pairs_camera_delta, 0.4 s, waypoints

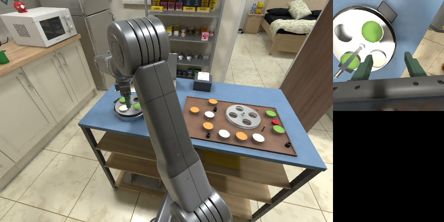R -196 -50 800, 0 75 66, 22 65 -73, 63. Base. Camera 616, 0 -75 -66

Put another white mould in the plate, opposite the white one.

position x=+97 y=+3 z=-17 rotation rx=-0.2 ry=+0.0 rz=+0.0 | base forward=+0 left=+0 turn_left=+0.0
